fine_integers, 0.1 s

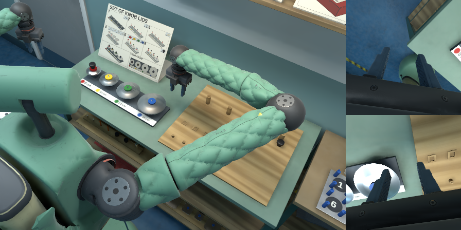R 670 -40 145, 0 0 -100, 0 -100 0, 48. L 450 665 181, 0 0 -100, 48 -88 0, 48. Base. Camera -149 -531 1124, 54 34 -77, 57 -82 4
66985,-3995,14496,-31393,21,-48,4767,44985,66478,18102,30427,7762,-9,4823,0,0,0

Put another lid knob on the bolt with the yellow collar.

68258,-9250,14496,-31434,32,-33,4767,45008,66455,18140,30431,7761,-13,4823,0,5,1
